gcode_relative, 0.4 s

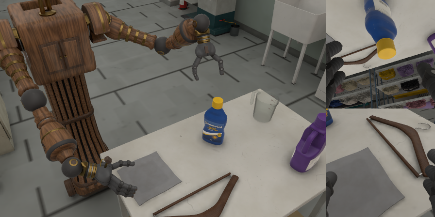R 806 49 132, 39 84 -38, 91 -41 3, 121, tips 0 -70 145, 23 68 147, 0 68 147, -23 68 147. L 621 554 355, 45 -6 -89, 43 89 16, 100, tips 0 60 145, 23 -58 147, 0 -58 147, -23 -58 147. Camera 1461 -158 1049, -67 37 -64, 50 87 -2

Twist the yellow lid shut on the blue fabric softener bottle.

T1 G91 G1 X0.7 Y-0.9 Z-0.5 A0.0 B0.0 C-0.1 S120.1
T2 G91 G1 X1.7 Y0.4 Z-1.4 A0.0 B0.0 C-0.1 S99.9
